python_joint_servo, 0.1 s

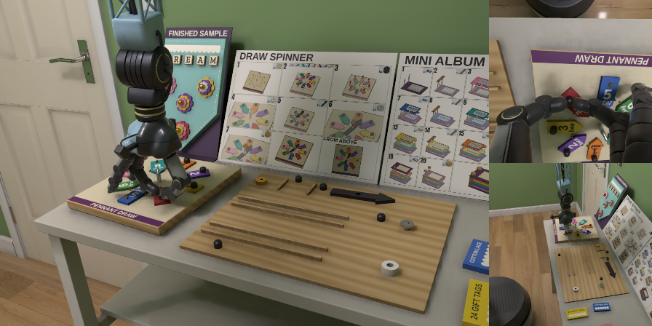R joints 12 71 5 105 -11 4 -79, 621 -59 43, 2 7 -100, 20 98 7, 8, tips 0 -18 158, 30 112 167, 0 13 160, -30 111 168. Torso joints 817. Camera -135 -589 495, 84 36 -40, 36 -93 -8
arm.servo_j([0.218, 1.247, 0.088, 1.829, -0.189, 0.062, -1.375])
arm.gripper.move(0.008)
arm.move_thumb(0.000, -0.018, 0.158)
arm.move_index(0.030, 0.112, 0.167)
arm.move_middle(0.000, 0.013, 0.160)
arm.move_ring(-0.030, 0.111, 0.168)
torso.move(0.817)

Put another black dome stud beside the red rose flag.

arm.gripper.move(0.004)
arm.move_thumb(0.000, -0.017, 0.157)
arm.move_middle(0.000, 0.011, 0.159)
arm.move_ring(-0.030, 0.110, 0.168)
